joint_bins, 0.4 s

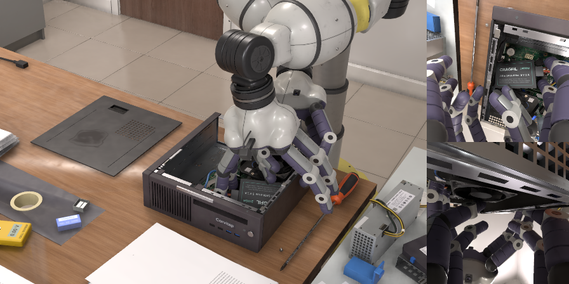R joints 88 -13 -111 63 31 -41 -9, 902 373 106, 74 46 -50, -56 83 -6, 50, tips 30 -38 234, 29 38 235, -29 38 235, -29 -37 234. L joints 85 6 -80 18 -110 99 -62, 944 369 70, -15 20 -97, 27 -94 -23, 202, tips 30 117 234, 29 -115 234, -29 -115 235, -29 115 235. Torso joints 590. Camera 1924 924 930, -67 -50 -55, -61 79 2

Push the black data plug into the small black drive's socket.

128 128 128 128 128 128 128 62 128 128 128 128 128 128 128 128 128 128 128 128 128 132 126 139 127 130 134 255 127 128 128 128 128 128 128 128 128 128 128 128 128
